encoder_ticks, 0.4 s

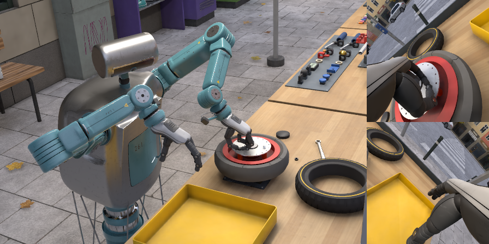R joints 151 66 -105 127 92 -84 61, 447 -261 266, 0 0 -100, 100 0 0, 96, tips 15 -12 123, 21 106 124, 4 106 125. L joints 141 23 -125 123 74 -67 113, 489 101 116, -1 -1 -100, -98 -19 1, 2, tips 18 -34 106, 18 -58 108, 7 -44 63. Torso joints 221. Base. Camera 1081 -1378 1020, -43 79 -44, 89 45 -8
3762,2795,857,3491,3091,1091,2740,96,15,-12,123,21,106,124,4,106,125,3648,2309,630,3451,2888,1287,3328,2,18,-34,106,18,-58,108,7,-44,63,221,0,0,2048

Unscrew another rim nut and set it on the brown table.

3764,2795,858,3492,3092,1090,2740,96,15,-12,123,21,106,124,4,106,125,3557,2147,707,3221,3156,964,3746,0,17,-38,104,19,-54,106,7,-44,63,220,0,0,2048
